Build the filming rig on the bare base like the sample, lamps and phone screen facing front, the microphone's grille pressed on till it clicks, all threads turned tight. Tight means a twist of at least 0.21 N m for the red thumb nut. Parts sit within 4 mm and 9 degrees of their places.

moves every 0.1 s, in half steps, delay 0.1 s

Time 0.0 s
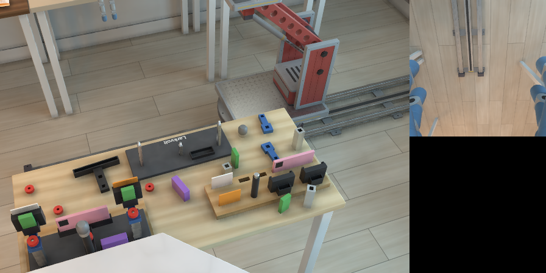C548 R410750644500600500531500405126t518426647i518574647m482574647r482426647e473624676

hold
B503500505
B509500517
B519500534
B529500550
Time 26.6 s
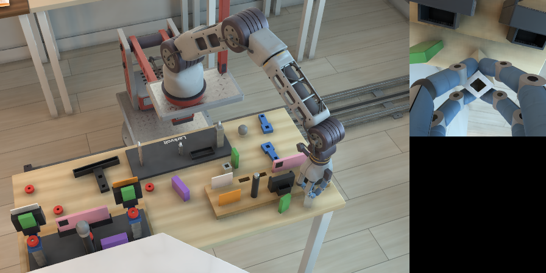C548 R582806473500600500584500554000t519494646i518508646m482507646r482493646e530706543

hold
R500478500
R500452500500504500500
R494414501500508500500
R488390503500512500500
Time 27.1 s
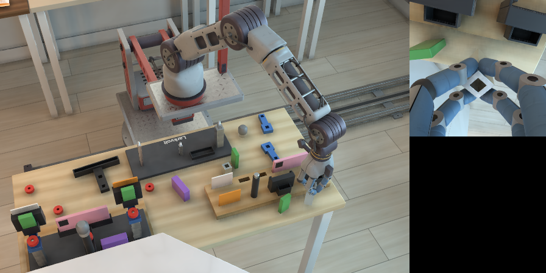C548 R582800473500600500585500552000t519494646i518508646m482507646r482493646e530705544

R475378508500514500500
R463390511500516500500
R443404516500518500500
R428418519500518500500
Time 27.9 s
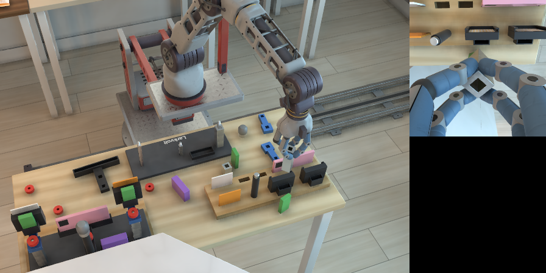C548 R559766480501600500595499531000t519494646i518508646m482507646r482493646e512686559

R370496537502528501500
R368504538502528501500
R366506539500528500500
R366506539500528500500
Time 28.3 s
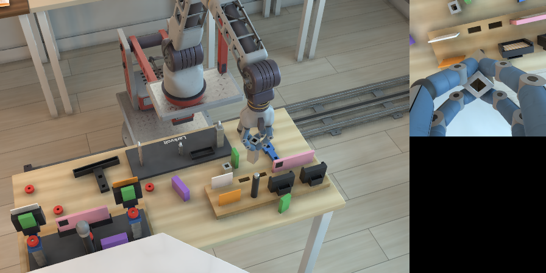C548 R529765488501600500600499509000t519494646i518508646m482507646r482493646e495676573

R366504539502530501500
R368506538500530503500
R368506538500528503500
R368506538502526501500
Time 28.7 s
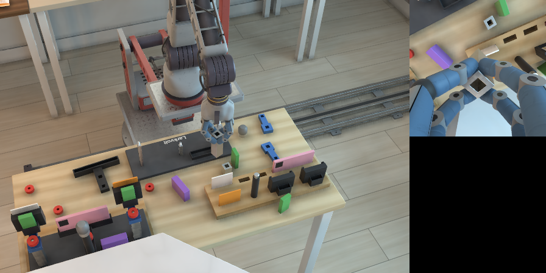C548 R506766496501600500600499491000t519494646i518508646m482507646r482493646e488672582

R368506538502526501500
R366504539500526503500
R366504539500524503500
R368506538502522501500
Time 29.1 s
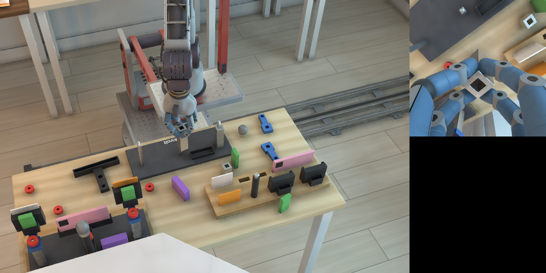C548 R476768505501600500596499471000t519494646i518508646m482507646r482493646e481670593

R373506537502518501500
R380506535500516503500
R401502528500512503500
R425504520500508503500
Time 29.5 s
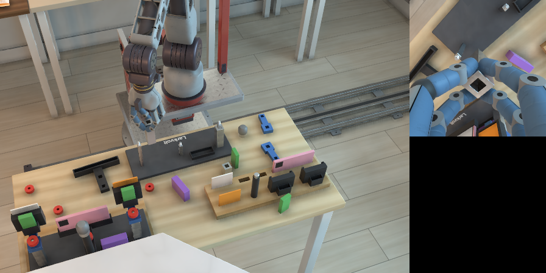C548 R452769512501600500592499460000t519494646i518508646m482507646r482493646e478670595

R460510509
R485518503
R497514500
hold
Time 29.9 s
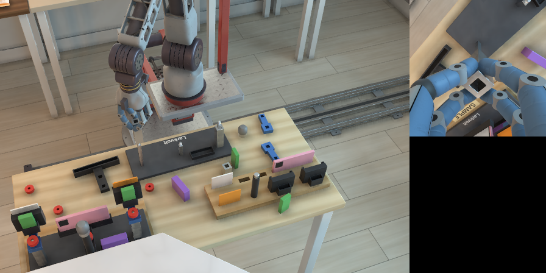C548 R447772513500600501591500459000t519494646i518508646m482507646r482493646e477670594

hold
hold
R500500497501500498500
R500504497
R500508497501500498500
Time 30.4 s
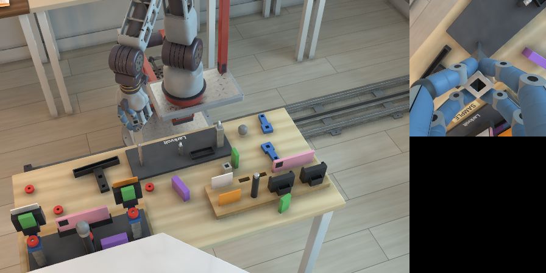C548 R447772513501600501591500459000t519494646i518508646m482507646r482493646e476670593

R501510498
R500510497
R500510500
R500510500
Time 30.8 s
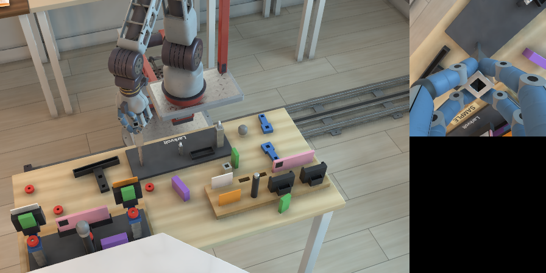C548 R447774513501600501591500459000t519494646i518508646m482507646r482493646e476670592

R500510500i501482491m501483492r501518491
R500510500i501482491m501483492r501518491
R500510500i501482491m501483492r501518491
R500510500t499511494i501482490m501483491r501518490
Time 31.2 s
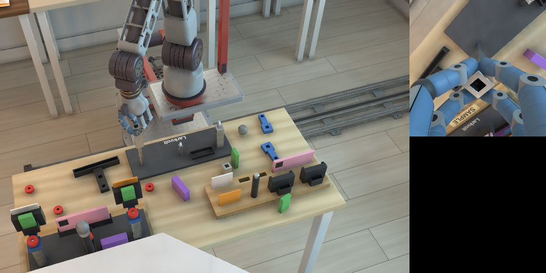C548 R447776513501600501591500459000t519494646i518508646m482507646r482493646e476670591

R500510500i501482490m501483491r501518490
R500508500i501482491m501483492r501518491
Ri501482491m501483491r501518490
Ri501482491m501483491r501518490
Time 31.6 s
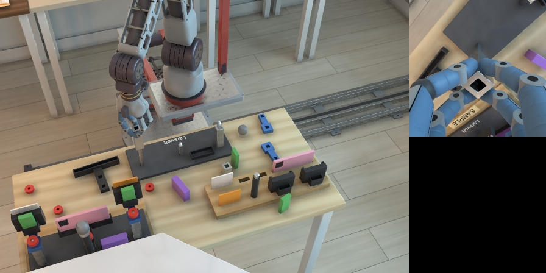C548 R447778513501600501591500459000t519494645i518508645m482507646r482493646e475670590

Ri501482491m501483492r501518491
Ri501482491m501483492r501518491
R500502500i501482491m501483492r501518491
R502516501i501482491m501483492r501518491
R502536501i501482491m501483491r501518490
R501558498i501482491m501483491r501518490
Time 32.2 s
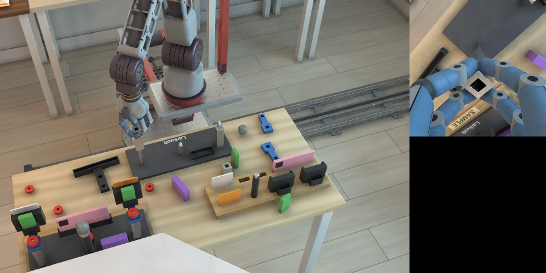C548 R447781513501600501591500459000t519494645i518508645m482507646r482493646e475671589

R501572498i501482491m501483492r501518491
R500578500i501482491m501483492r501518491
R500572500498500499500i501482491m501483492r501519490
R500558497t498511495i501483491m501484492r501519490
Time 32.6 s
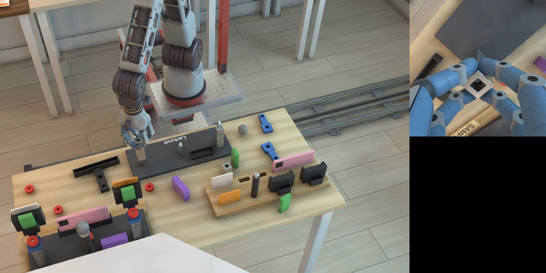C548 R447796513501600502591500459000t519493645i518508645m482507646r482493646e472673581

R501540498i501483491m501484492r501519490
R501524498i501483491m501484492r501519490
R501514498i501483491m502484492r501519490
R500506497i501483491m502484492r501519490
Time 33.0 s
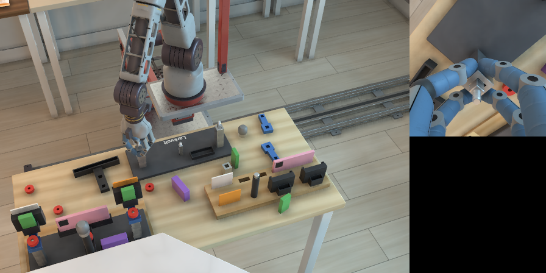C548 R447802513501600501591499459000t519493646i518508645m482507646r482493646e470674577

Ri501483491m502484492r501519490
Ri501483491m502484492r502519490
Ri501483491m502484492r502519490
Ri502483491m502484492r502519490
R501502496t499506498i501491496m501492497r501510496
Rt500499500i500499500m500499500r500501500
R500504497i500501500m500501500r500499500
hold
Rt500500499i500501500m500501500
R501500498m500501500r500500499
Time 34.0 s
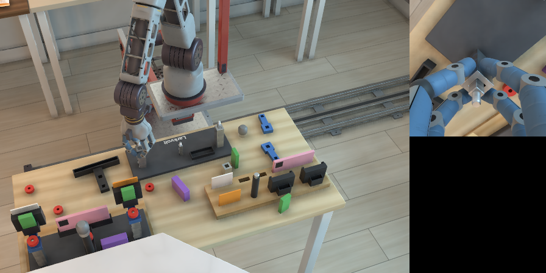C548 R447803513501600501591499459003t519491646i518510646m482508646r482491647e470674576

Rt499496500i500504500m500506500r500495500
Rt499493500i500508500m500508500r500492500
Rt499492500i500508500r500492500
Ri500504500r500496500
R500494500i500502501m500503501r500498501
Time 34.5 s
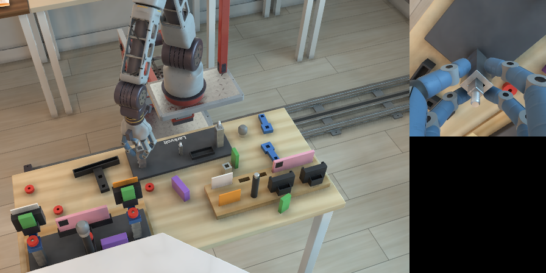C548 R447803513501600501591499459019t518483646i518517646m482515646r482483646e470674576

R500476500t500496501i500504501m500506501r500496501
R500452500t500495500i500505500m500507500r500494500
R500428500
R505416504501498498500t500498500i500503500m500503500
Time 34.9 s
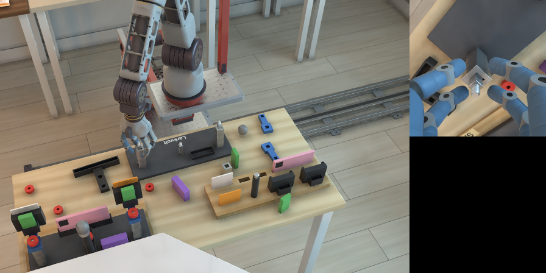C548 R447798513501600501591499459026t518479646i518521647m482520647r482480647e471673579

R520422511500496500500
R541440520500494500500
R569458532500490500500
R593472544500488500500
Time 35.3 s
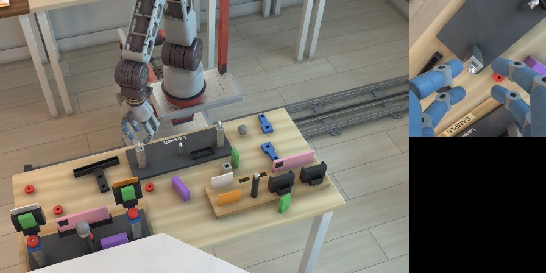C548 R452782515501600501593499462031t518477646i518523647m482523647r482477646e477670594

R611486553500486500500
R619498556501484498500
R622508556501480498500
R623512557501480498500
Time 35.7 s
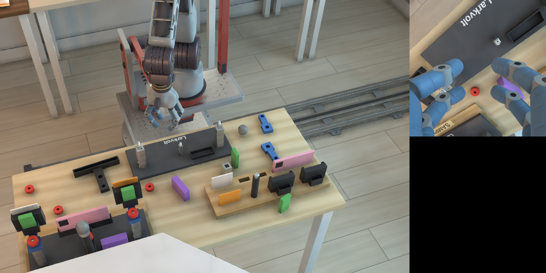C548 R475780526501600501596500472031t518477646i518523647m482523647r482477646e481669608

R623516557498478499500
R622516559500478497500
R622516559500478497500
R623516557500478497500
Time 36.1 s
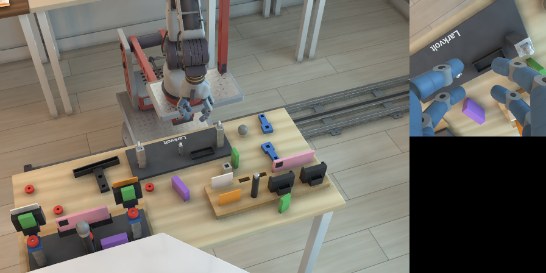C548 R496782536500600501599500485031t518477646i518523647m482523647r482477646e480669614

R625516559500478497500
R626518557501478498500
R624520556501478498500
R622524556501478498500
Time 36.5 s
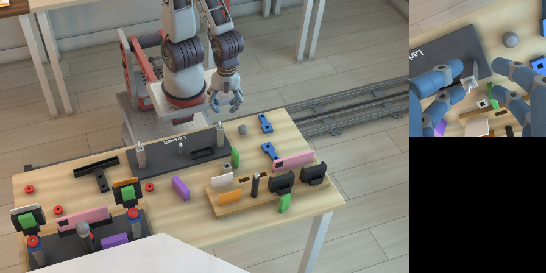C548 R524786549500600500600500502031t518477646i518523647m482523647r482477646e479669611

R618534554500480497500
R611544550500482497500
R596554543501486498500
R577562536501488498500
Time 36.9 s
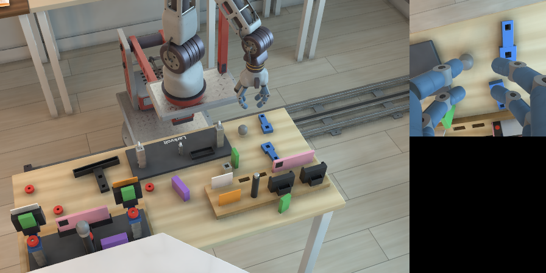C548 R546793559500600500599500515031t518477646i518523647m482523647r482477646e490669602

R557572525501490498500
R539572516501492498500
R519558508501496498500
R507538503500498497500
